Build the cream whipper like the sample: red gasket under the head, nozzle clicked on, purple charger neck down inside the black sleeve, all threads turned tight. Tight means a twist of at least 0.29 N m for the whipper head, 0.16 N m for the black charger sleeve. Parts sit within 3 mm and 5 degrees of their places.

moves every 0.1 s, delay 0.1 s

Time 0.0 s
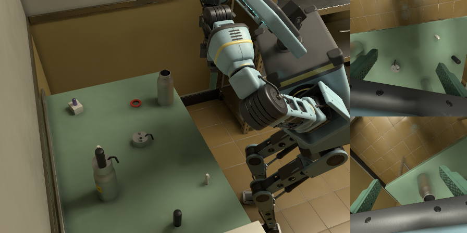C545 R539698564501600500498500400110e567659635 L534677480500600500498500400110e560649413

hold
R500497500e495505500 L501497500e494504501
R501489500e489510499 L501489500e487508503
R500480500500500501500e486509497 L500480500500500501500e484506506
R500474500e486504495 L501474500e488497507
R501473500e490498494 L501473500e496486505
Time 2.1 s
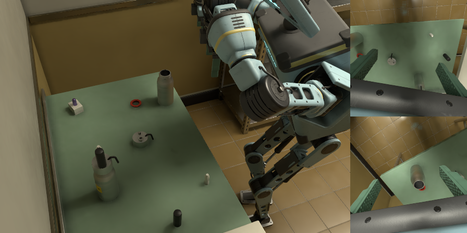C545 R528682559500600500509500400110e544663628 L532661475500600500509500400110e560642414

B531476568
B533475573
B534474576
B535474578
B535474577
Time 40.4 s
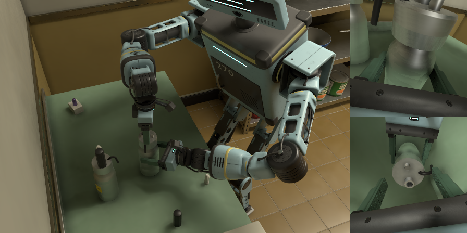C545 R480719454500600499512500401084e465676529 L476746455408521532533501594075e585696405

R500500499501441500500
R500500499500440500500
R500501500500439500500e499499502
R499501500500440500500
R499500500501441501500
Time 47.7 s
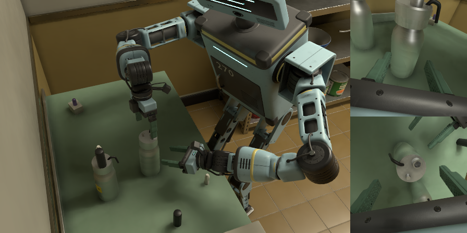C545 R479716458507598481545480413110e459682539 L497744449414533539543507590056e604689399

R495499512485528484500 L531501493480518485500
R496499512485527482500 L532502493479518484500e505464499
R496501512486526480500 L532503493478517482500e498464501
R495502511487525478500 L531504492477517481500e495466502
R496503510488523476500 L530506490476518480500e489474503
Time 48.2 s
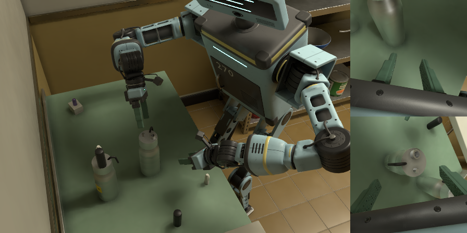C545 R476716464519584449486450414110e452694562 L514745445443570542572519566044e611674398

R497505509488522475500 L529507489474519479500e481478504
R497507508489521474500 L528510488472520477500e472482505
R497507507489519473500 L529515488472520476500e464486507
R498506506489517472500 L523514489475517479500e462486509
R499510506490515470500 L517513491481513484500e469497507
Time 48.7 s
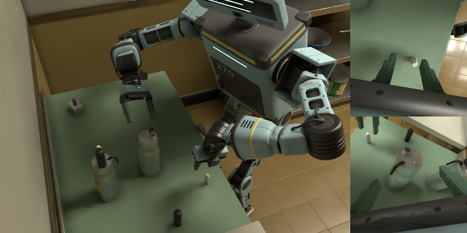C545 R474718468529558424432456441110e454707583 L530750440488598514595508529044e600663400

R499508504490513469500 L508507494488508491500e481505504
R499512504491512468500
R499508503493509473500 L500500499499501499500
R500509503495505479500
R499505501496503487500
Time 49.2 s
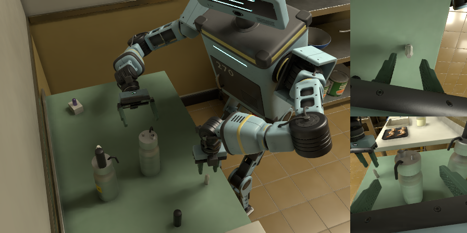C545 R473723471534526410407496464110e464722597 L533753438500600500598500518044e592663402

hold
hold
hold
hold
R502509496 L500505500
R504519492 L501510499
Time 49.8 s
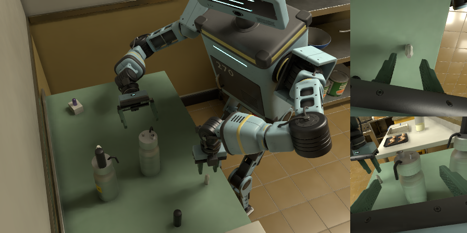C545 R473724471534523409406500465110e465723597 L533753438500600500598500519044e592663402

R506530488 L501514499
R506534484 L501515499
R507532481 L501516500
R508526479 L500515500
R509519478 L499514500e498513499
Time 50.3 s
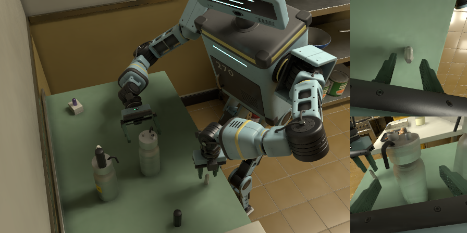C545 R476738464534522409406500465110e469731590 L534760437500600500598500519044e590667401

R509512477 L500514500e500517498
R508508479 L500513500e501515498
R506505483 L500510500
R503502490 L500505500
R501502497
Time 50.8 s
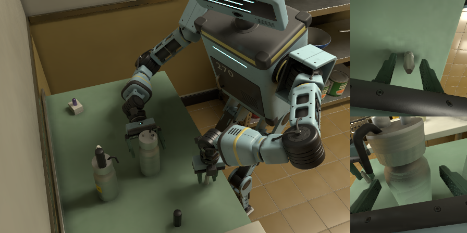C545 R481745452534523409406500465110e472736579 L534767437500600500598500518044e590674401

hold
R500500500500499500460 L500500500500500500465
R500500500500499500460
R500500500500500500463
hold
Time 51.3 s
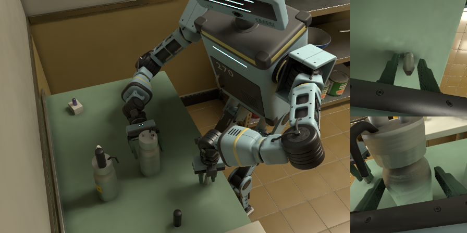C545 R481745452535523409407500464086e472736578 L534767437500600500598500518029e590674401

hold
hold
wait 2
L500488500
R500501500 L498475501
R500502500 L489464503
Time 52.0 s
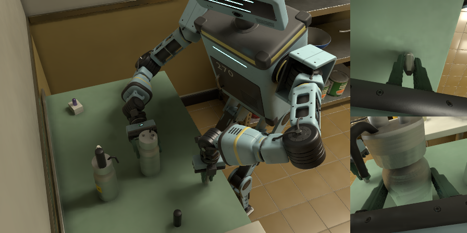C545 R481745452535523409407500464075e472736579 L533764437500600500598500519018e590674401

R500503500 L480459506e489477506
L472457509e482476509
L469458510e479479511
L468459510e478482512
L467460510e477481514
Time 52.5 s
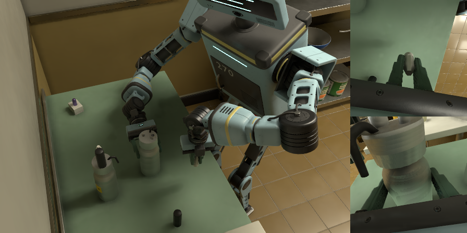C545 R481745452535522409407500464075e472736578 L521742441500600500598500519018e585662404

L467459510
L467458510
L466460510
L464462511
L461468512
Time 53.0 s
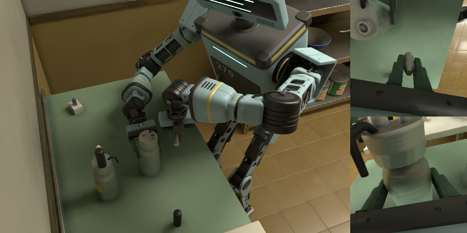C545 R481745452535522409407500464075e472736578 L503720447500600500598500519018e572653413

L457474513e468490529
L454482514
L453489514
L462497511
L473500508
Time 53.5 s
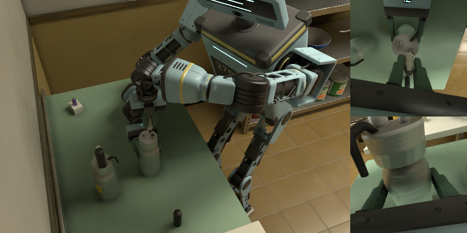C545 R481745452535522409407500464075e472736578 L479709454501600500598499519018e554651429

L486501503
hold
hold
hold
hold
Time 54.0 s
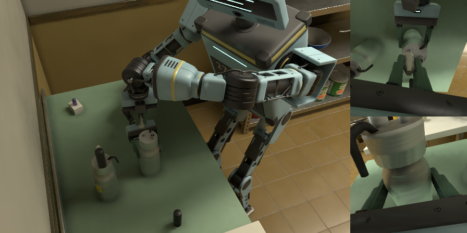C545 R481745452535522409407500464075e472736579 L474709456500600500598500519018e548653435

hold
hold
L499501499
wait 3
L502507498
L503514497
L502516497
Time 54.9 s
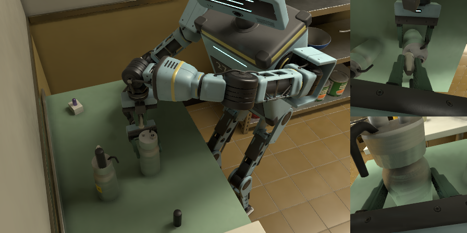C545 R481745452535522409407500464075e472736578 L474710455500600500598500519018e548653434

L501513498
L501510499
L500509500
L500508500
L500507500
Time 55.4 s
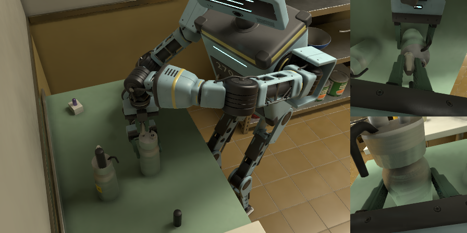C545 R481745452535522409407500464075e472736579 L475717454500600500598500519018e548657432

hold
hold
hold
L499506500e500499501
L499508500
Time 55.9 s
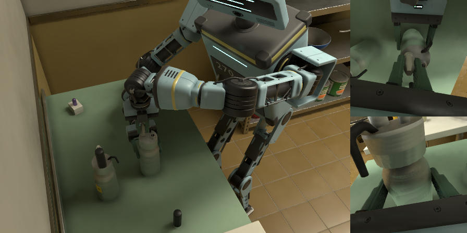C545 R481745452535522409407500464075e472736578 L475718454500600500598500519018e548657432

L499510500
L499514500
L499515500
L499514500
hold
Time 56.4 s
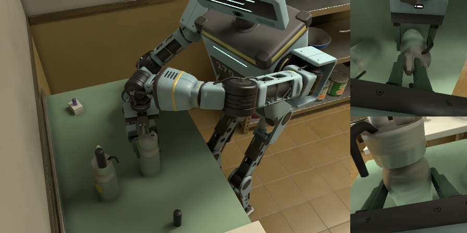C545 R481745452535522409407500464075e472736578 L475720454500600500598500519018e548658432

hold
L500510500
L500505500
L500501500
L500497500
hold
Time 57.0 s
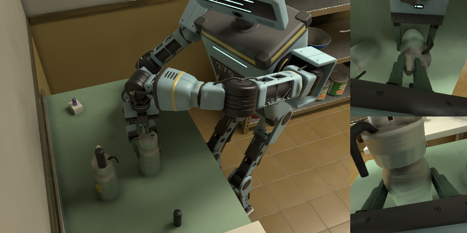C545 R481745452535522409407500464075e472737579 L475720454500600500598500519018e548658432

hold
R500500500500500500500 L500500500
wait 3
R500500500500500500510 L500500500500500500510
R500500500500500500508 L500500500500500500507
hold
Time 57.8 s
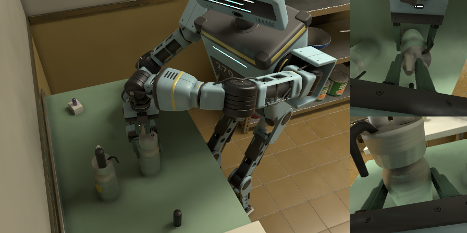C545 R481745452535522409407500464083e472736579 L475720454500600500598500519028e548658432

hold
R500500501500500500515 L500500500500500500504
R497499508501500500500 L500489500
R493498519501500500460 L500476499500500500527
R487495532501500500460 L503465493
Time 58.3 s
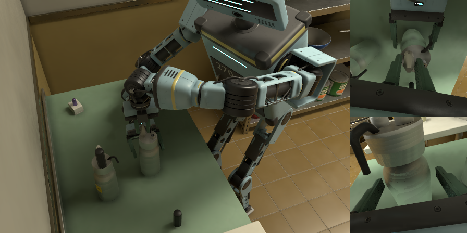C545 R480745454535523409407500464098e472736580 L475716454500600500598500519025e549657432

R481493541501500501460 L508464485
R473493542506500503460 L515475470e520488484
R466498539513500505473 L522495458e526494475
R459500536517500506500 L524512452
R457500535518500506500 L523521454
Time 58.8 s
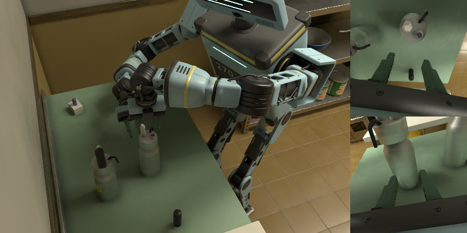C545 R466742475533536413406499465041e467728597 L483705440500600500598500519052e556651426

R457502535518500506500 L521530458
R456501536518500506500 L520534461
R457500536517500507500 L519536463e519517481
R457500536517500507500 L519537463e519517483
R458500536518500506500e490477500 L519537463e518517485
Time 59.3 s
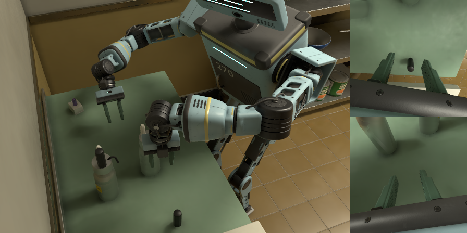C545 R443743494527566429407500464041e460713603 L494722418500600500598500519052e569659413

R457500536518500506500e491478497 L519538463
R456499536518500507500 L517538465
R458500537518500507500 L516539467
R458500537518500507500 L513533473
R457499537518500507500 L510525482
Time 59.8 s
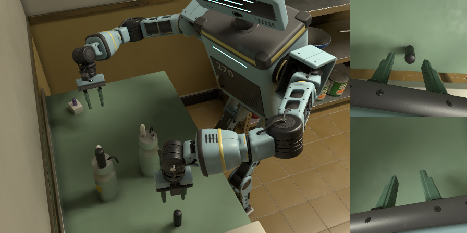C545 R419742514517588455407500464041e456702602 L503742399500600500598499519052e577669406

R457499537518500507500 L505514491
R456499538518500507500
R458504536518500507500
R460511535519500507500
R469516527516500506500e496493481 L500500500
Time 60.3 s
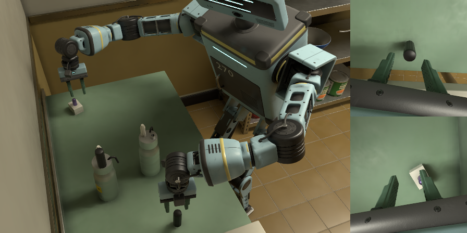C545 R396743534506599486407501464041e452696593 L505747396500600500598500519052e579673405

R480517516511500505500
R489512508506500504500
R497506502
hold
R500500500500500500500
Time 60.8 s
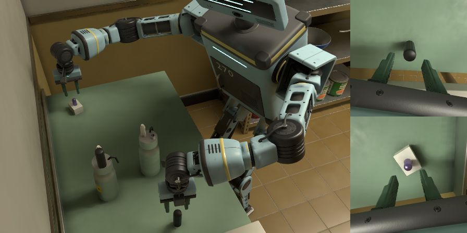C545 R389749541500600500407500464041e451694587 L505747396500600500598500519052e579673405

hold
hold
R501506496
R502513492
R502519494
R501521497
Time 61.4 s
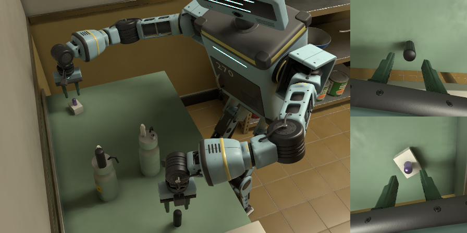C545 R389751539500600500407500464041e451696586 L505747396500600500598500519052e579673405

R500521500
R500519500
R500512500
hold
hold
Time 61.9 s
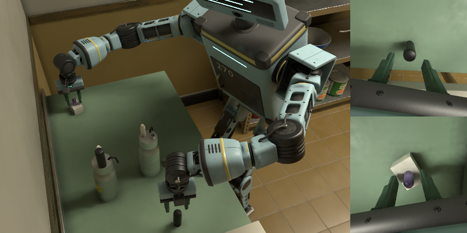C545 R389761538500600500407500465041e452700584 L505747396500600500598500519052e579673405

R500500500500500500472
hold
hold
hold
R501500500500500500493
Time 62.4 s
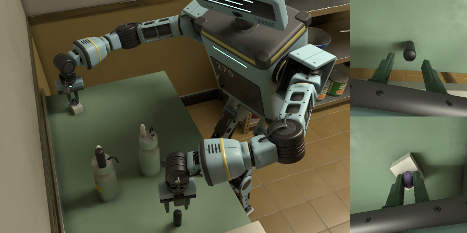C545 R389761538500600500406500465017e452700584 L505747396500600500598500519052e579673405

hold
R500500500
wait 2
R500488500
R501475499
R505462496500499500500
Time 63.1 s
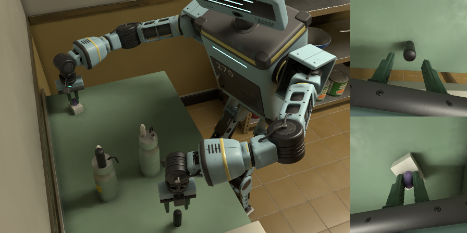C545 R390759538500600500407500464017e452699584 L505748396500600500598500519052e579673405

R511457490500498500500
R521461480500496500500e498486505
R531470472500495499500e498490502
R535475468500494499500
R536475467500494499500
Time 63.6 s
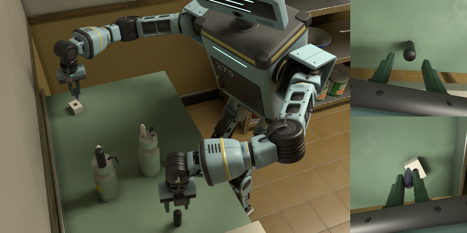C545 R398740530500600500409500460017e450692587 L505747396500600500598500519052e579673405

R536474467500494500500
R537475467500494500500
R536475467500494500500e498491483
R535475467500495499500e498483482
R536475467500494499500e498478480
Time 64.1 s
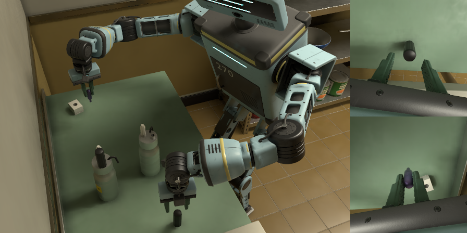C545 R420725511499600500414500449017e449688579 L505747396500600500598500519052e579673405

R536475467500494499500e499474481
R536475467500494500500e500472478
R535475467500494500500e502472476
R536475467499494500500e503475472
R536475467499494499500e506473472
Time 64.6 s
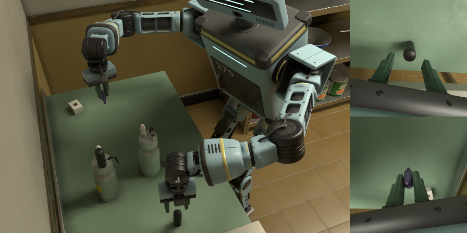C545 R437712495500600501420500440017e449676569 L505747396500600500598500519052e579673405

R536476468500494499500e508476470
R536475466500494500500e512471468
R538483466500494500500e513479466
R538482464499494500500e515484465
R539491464500494500500e516494463
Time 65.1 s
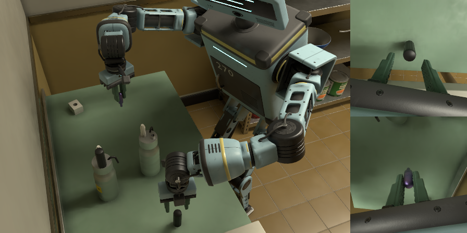C545 R457699477500600500427500432017e454662553 L505747396500600500598500519052e579673405

R539491463499494500500e519493462
R540498464500495500500e521496464
R538499465500495500500e523496466
R531502472500495500500e520499471
R521500481e514499482
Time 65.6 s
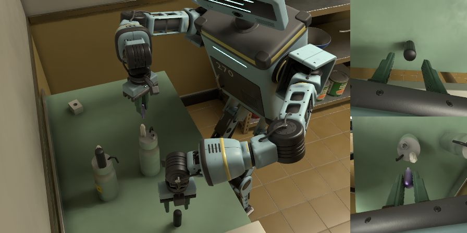C545 R478697458500600501435501424017e465659532 L505747396500600500598500519052e579673405

R510500491499499500500
hold
hold
hold
R500509500
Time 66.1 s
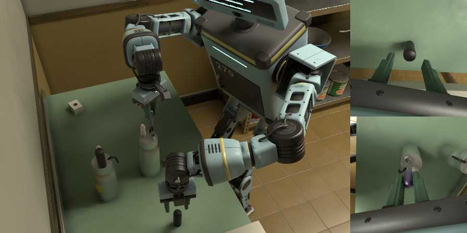C545 R484697453500600500437500423017e469659527 L505747396500600500598500519052e579673405

R500519500
R500526500
R500526500
R501521500
R501514500
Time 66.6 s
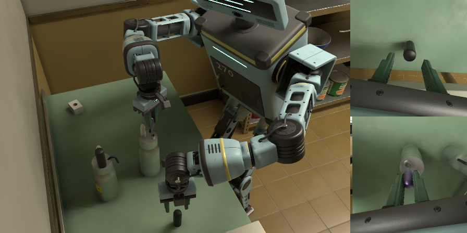C545 R484707453500600500437500423017e467664528 L505747396500600500598500519052e579673405

R500511501
R500509500
R500509500
R500508500
R500505500
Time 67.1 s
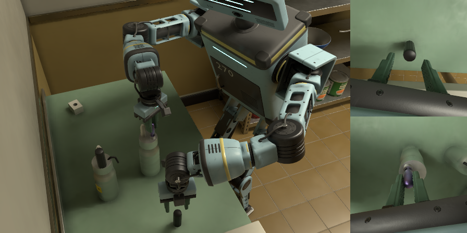C545 R484713453500600500437500423017e466668528 L505747396500600500598500519052e579673405

hold
R500501500
hold
R500501500500500500510
R500501500500500500507
hold
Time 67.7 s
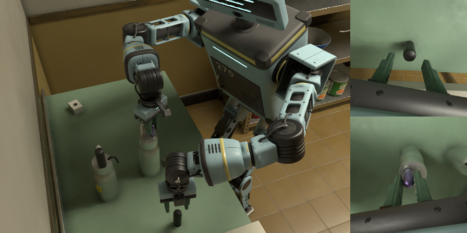C545 R484714453500600500437500423026e466668528 L505747396500600500598500519052e579673405

hold
R500497500500500499504
R500488500e501490501
R499477501499500500540
R497472506494502498540
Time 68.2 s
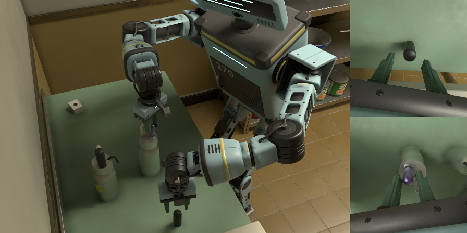C545 R484711453500600500437500423035e466667528 L505748396500600500598500519052e579673405

R494473512487505494540
R489484518479509490540
R487495521474511487539
R487509522476510487500
R490518519480508489500
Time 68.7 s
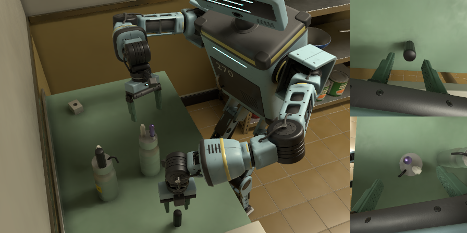C545 R480702461513593466426487434107e455669549 L505747396500600500598500519052e579673405

R494521513479508486500
R496519507475509483500e495540556
R496520506473509481500e501542557
R496520507473507480500
R496524509474506479500
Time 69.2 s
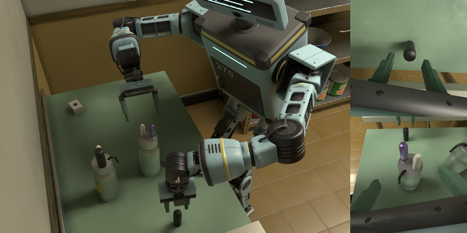C545 R476713467528563428412486454110e449690579 L505747396500600500598500519052e579673405

R495524510475505479500
R495520509480504483500
R495515506486503488500
R497507503492501494500
hold
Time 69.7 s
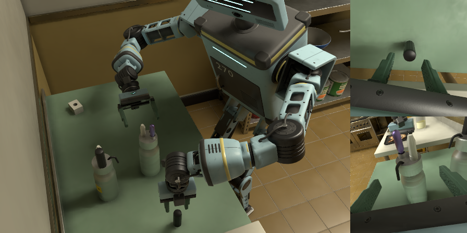C545 R474723472535524409407500464110e458711598 L505747396500600500598500519052e579673405

R500500499
hold
hold
hold
hold
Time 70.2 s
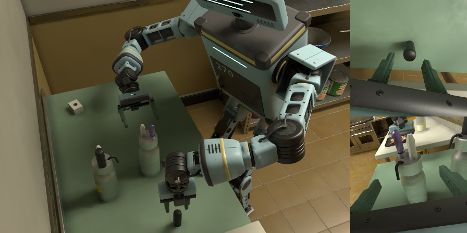C545 R474723471535523409407499464110e459713599 L505747396500600500598500519052e579673405

hold
hold
R502509496 L500503499
R503520492 L501507499
R504530487500501499500 L502511499
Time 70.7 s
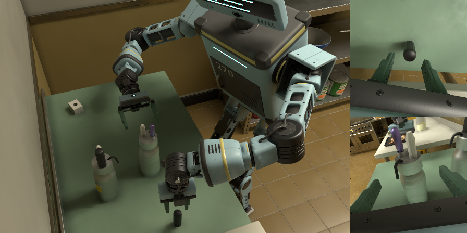C545 R474726470535523409407499464110e459714598 L505748396500600500598500519052e579674405

R505535483 L502512499
R507533480 L501512499
R508526479 L501511499e499501501
R509519477 L501511499e499502501
R508513477 L500510499
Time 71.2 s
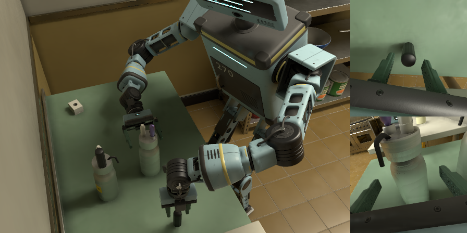C545 R478742460535522409407500464110e463725589 L506754395500600500598500518052e579676405

R507509479 L500510500
R506506483 L499507500
R504503490
hold
hold
